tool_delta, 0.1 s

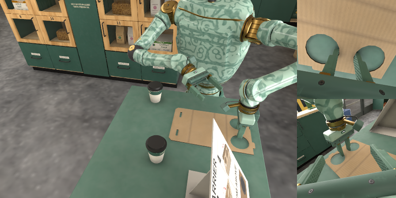R 241 538 694, 56 25 -79, -81 -1 -58, 100. L 349 654 581, 1 100 0, 25 0 97, 34. Base. Camera 666, -2 63 78, 100 3 0

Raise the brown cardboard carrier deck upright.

R489496504500493500500 L500501503500500500487 B500500500
